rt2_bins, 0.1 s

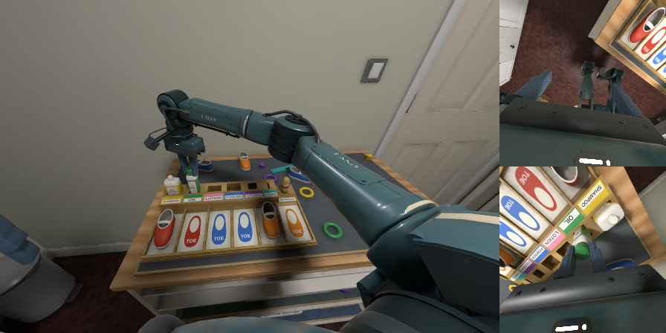R 578 -47 139, 0 1 -100, 76 65 1, 25. L 329 237 251, 0 0 -100, 0 -100 0, 110. Base. Camera 108 -37 465, 73 -35 -58, -43 -90 0

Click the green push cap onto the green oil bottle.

0 128 128 133 128 128 128 255 128 128 128 128 128 128 0 128 128 128
